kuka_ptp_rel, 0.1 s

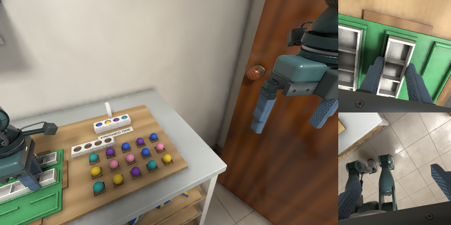R joints 129 64 -95 122 -60 106 -119, 323 -258 256, 0 0 -100, 0 -100 0, 110. L joints 112 66 -121 113 -86 77 154, 408 317 47, 0 -1 -100, -94 -35 0, 35. Torso joints 354. Base. Camera 116 -10 448, 81 -10 -58, -12 -99 0

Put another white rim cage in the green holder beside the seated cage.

L: PTP_REL {A1 -0.18, A2 -0.09, A3 -0.04, A4 -0.18, A5 -0.11, A6 -0.20, A7 -0.05}
L: GRIP(47.4)
